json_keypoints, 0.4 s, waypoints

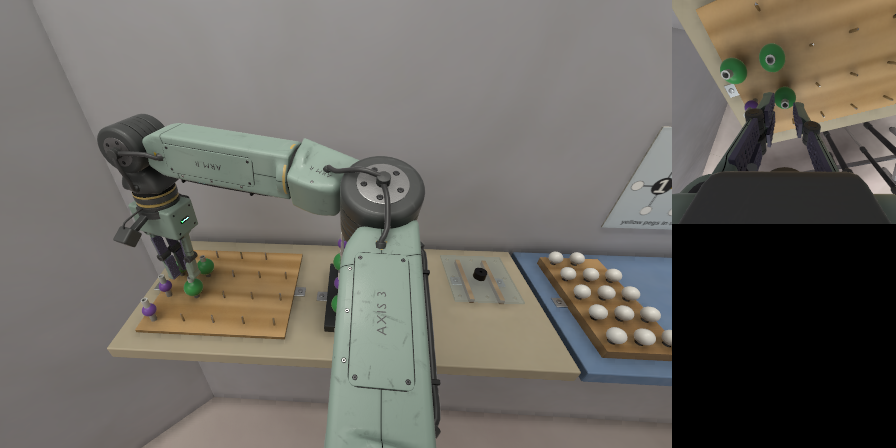R 650 336 90, 0 0 -100, -26 -97 0, 24. Camera 243 8 501, 81 8 -58, 9 -100 0
{"arm": {"points": [649.0, 336.3, 210.0, 655.1, 357.1, 90.0, 643.9, 314.9, 90.1]}}

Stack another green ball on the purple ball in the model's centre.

{"arm": {"points": [649.2, 334.3, 192.3, 655.3, 355.4, 72.4, 644.2, 313.2, 72.3]}}
